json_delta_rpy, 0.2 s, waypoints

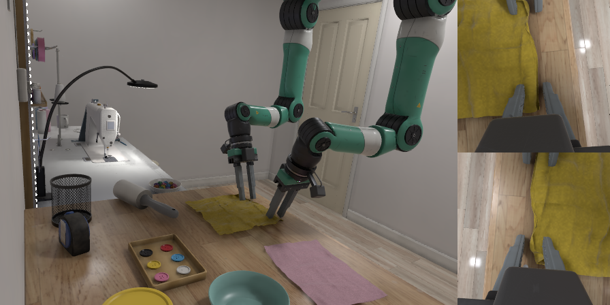R 223 -67 17, 0 39 -92, 100 -2 0, 26. L 224 62 17, -1 -39 -92, -100 2 0, 26. Base. Camera 759 642 352, -53 -82 -23, -85 52 9

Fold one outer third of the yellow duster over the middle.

{"right": {"position": {"x": 2.8, "y": 0.0, "z": -4.0}, "rotation": {"roll": 0.0, "pitch": -0.1, "yaw": -0.1}, "grip": 0.25}, "left": {"position": {"x": 2.8, "y": 0.0, "z": -5.0}, "rotation": {"roll": 0.0, "pitch": -0.1, "yaw": 0.1}, "grip": 0.25}, "base": {"forward": -0.1, "left": 0.2, "turn_left": 0.0}}
